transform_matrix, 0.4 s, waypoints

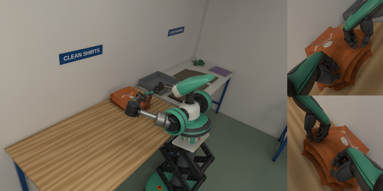R 556 -118 876, -2 14 -99, 88 47 5, 13, tips 15 32 124, 21 59 125, 4 60 125, -13 59 122, -28 62 109. L 558 11 877, -2 -14 -99, -92 40 -4, 9, tips 15 -35 125, 21 -58 126, 4 -60 125, -13 -61 122, -28 -61 109. Base. Camera -441 1274 1964, 51 -69 -51, -75 -65 11
right matrix: -0.467 0.884 -0.021 0.556 0.875 0.465 0.135 -0.118 0.129 0.045 -0.991 0.876; gripper: 0.013; thumb: 0.015 0.032 0.124; index: 0.021 0.059 0.125; middle: 0.004 0.060 0.125; ring: -0.013 0.059 0.122; little: -0.028 0.062 0.109
left matrix: -0.399 -0.917 -0.020 0.558 -0.907 0.398 -0.137 0.011 0.134 -0.037 -0.990 0.877; gripper: 0.009; thumb: 0.015 -0.035 0.125; index: 0.021 -0.058 0.126; middle: 0.004 -0.060 0.125; ring: -0.013 -0.061 0.122; little: -0.028 -0.061 0.109
base: 0.000 0.000 0.000

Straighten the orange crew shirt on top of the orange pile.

right matrix: -0.467 0.884 -0.022 0.561 0.875 0.465 0.135 -0.115 0.130 0.044 -0.991 0.876; gripper: 0.001; thumb: 0.015 0.037 0.124; index: 0.021 0.050 0.126; middle: 0.004 0.053 0.126; ring: -0.013 0.049 0.122; little: -0.028 0.053 0.109
left matrix: -0.397 -0.918 -0.024 0.563 -0.908 0.396 -0.137 0.009 0.135 -0.032 -0.990 0.875; gripper: 0.000; thumb: 0.015 -0.045 0.125; index: 0.021 -0.047 0.125; middle: 0.004 -0.052 0.125; ring: -0.013 -0.053 0.122; little: -0.027 -0.053 0.109
base: 0.000 0.000 -0.001
